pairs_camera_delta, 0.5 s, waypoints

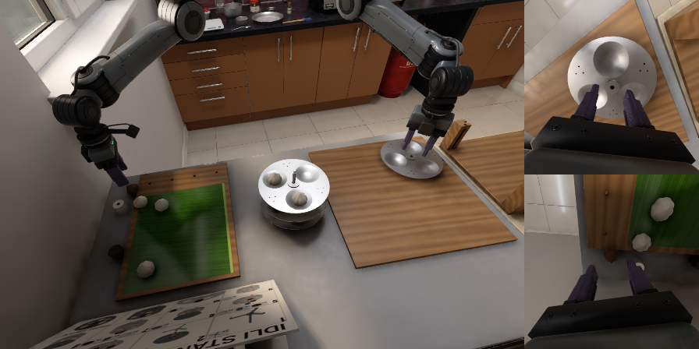R -400 -1 714, 5 68 73, 42 65 -63, 54. L 461 -81 754, 5 68 73, 83 39 -41, 45. Base. Camera 587, -5 -68 -74

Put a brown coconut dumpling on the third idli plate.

R: position x=+7 y=+39 z=+42 rotation rx=+0.0 ry=+0.2 rz=+0.2 | L: position x=+0 y=+0 z=+0 | base forward=+0 left=+0 turn_left=+0.0
